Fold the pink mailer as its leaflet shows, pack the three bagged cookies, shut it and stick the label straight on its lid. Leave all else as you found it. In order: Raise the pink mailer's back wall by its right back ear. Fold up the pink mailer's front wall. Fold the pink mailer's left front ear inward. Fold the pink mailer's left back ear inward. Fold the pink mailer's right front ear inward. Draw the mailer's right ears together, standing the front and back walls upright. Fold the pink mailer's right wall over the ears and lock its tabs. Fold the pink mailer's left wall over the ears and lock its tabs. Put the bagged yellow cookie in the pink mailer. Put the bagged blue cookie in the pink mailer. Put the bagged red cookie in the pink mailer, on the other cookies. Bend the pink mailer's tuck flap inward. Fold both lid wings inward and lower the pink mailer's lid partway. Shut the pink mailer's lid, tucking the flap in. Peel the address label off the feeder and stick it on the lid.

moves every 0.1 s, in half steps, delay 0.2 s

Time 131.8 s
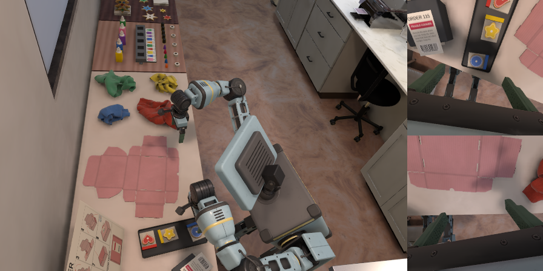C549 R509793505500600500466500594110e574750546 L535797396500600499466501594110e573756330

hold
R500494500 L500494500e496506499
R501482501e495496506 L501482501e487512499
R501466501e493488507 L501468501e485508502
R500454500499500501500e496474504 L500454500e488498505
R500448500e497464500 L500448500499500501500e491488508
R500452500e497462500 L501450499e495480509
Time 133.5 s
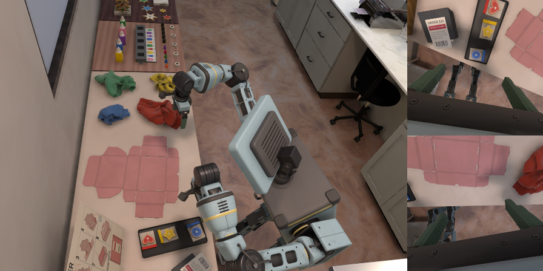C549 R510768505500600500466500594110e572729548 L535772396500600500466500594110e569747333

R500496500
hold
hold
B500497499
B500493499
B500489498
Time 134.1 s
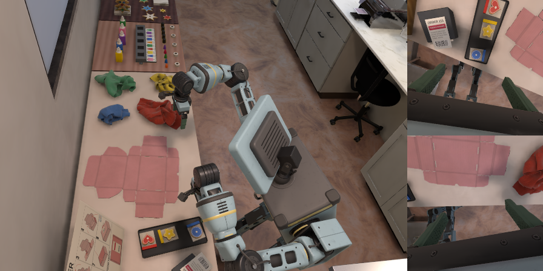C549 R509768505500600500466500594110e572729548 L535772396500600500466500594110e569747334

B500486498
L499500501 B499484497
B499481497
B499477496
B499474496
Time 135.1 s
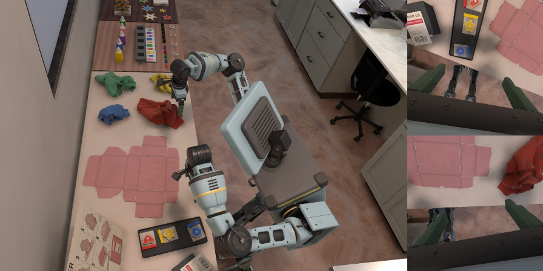C549 R505768529500600500468500595110e568729572 L528772419500600500469500595110e559747358

B499463494
B499462493
B498461493
B498461493
B499461494
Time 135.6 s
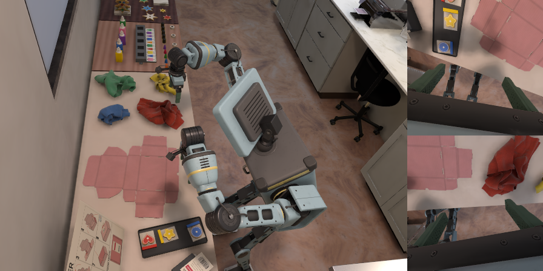C549 R501768554500600500471500596110e565729593 L521772443500600500471500596110e551747379

B499461494
B499462493
B499463493
B499464494
B499465494
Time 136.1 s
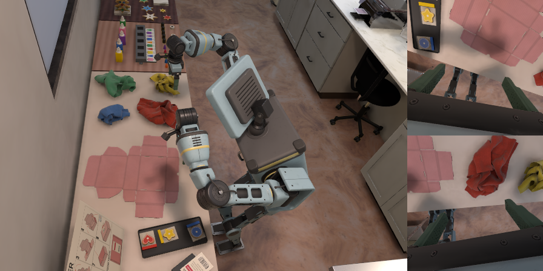C549 R498768575500600500473500596110e563729615 L515772464500600500474500596110e543747401

B499466494
B499468495
L500500500 B499471495
B499474495
B500476496
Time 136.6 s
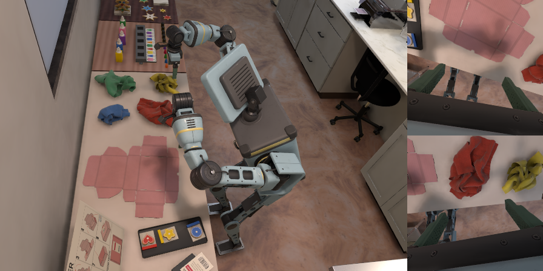C549 R495768595500600500475500597110e562729633 L510772484500600500476500597110e537747420

B500479497
B500482497
B499485497
B499488498
B500492499
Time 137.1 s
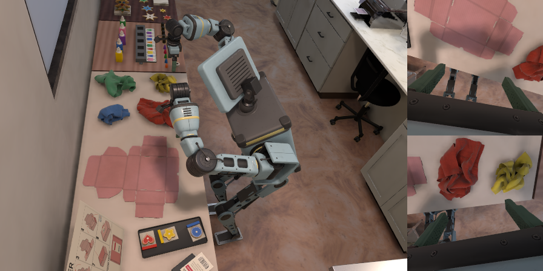C549 R494768608500600500476500597110e561729645 L507772497500600500477500597110e534747432

B500495499
hold
hold
L523508550532486485500e503502487
L544512601563470471500e503516476
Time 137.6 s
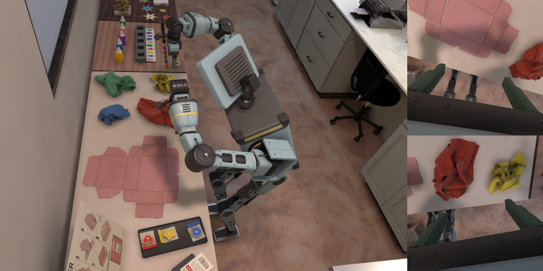C549 R494768612500600500477500597110e561729647 L507772501500600500477500597110e533747435

L555496616575458454500e495548472
L559474611576456444500e493574475
L557452596570458436500
L550434579562460430500
L541420563556464424500
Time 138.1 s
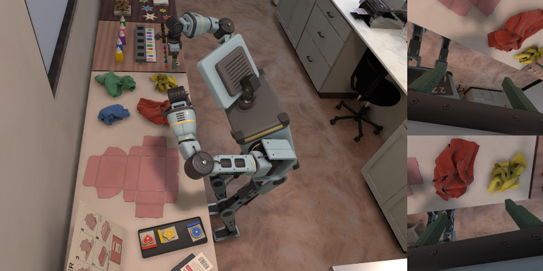C549 R494768612500600500477500597110e561729647 L520770525525580555442467575110e532760429

L530412545553468422500
L517406529549472415500
L505402512544478411500e508562491
L490400499544482405500e509558492
L477404487544484402500
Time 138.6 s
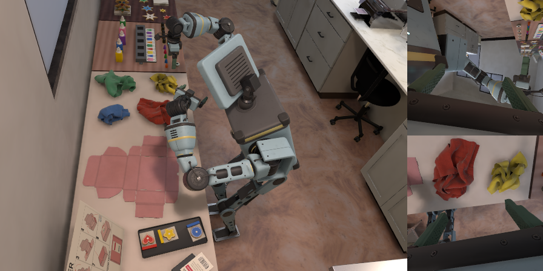C549 R494768612500600500477500597110e561729647 L529747538540519590409499541110e533778427

L465414477540490404500
L453428469535494406500
L442444462535496406500
L434460457535498406500
L421478451535500406500
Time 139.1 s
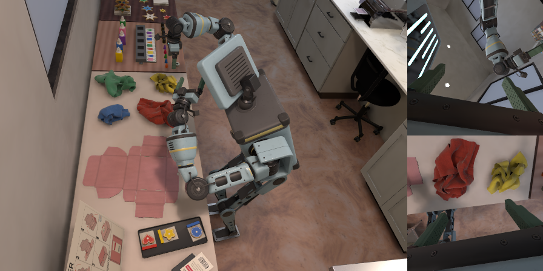C549 R494768612500600500477500597110e561729647 L520725533518460590433562541110e536791425

L411496450537500404500
L402522448537498401500
L400546447534494402500
L405570445528490405500
L415588449524488409500
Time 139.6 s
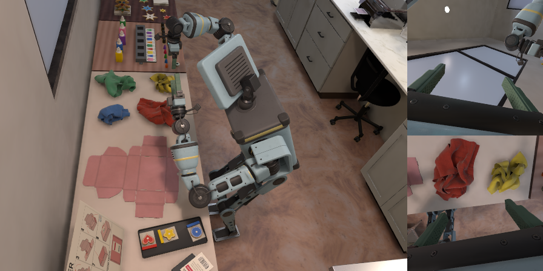C549 R494768612500600500477500597110e561729647 L496724521468441574502577563110e541802422

L425604452522486415500
L439616454518484420500
L456626456511482424500
L472630456507482426500
L489630458503482430500
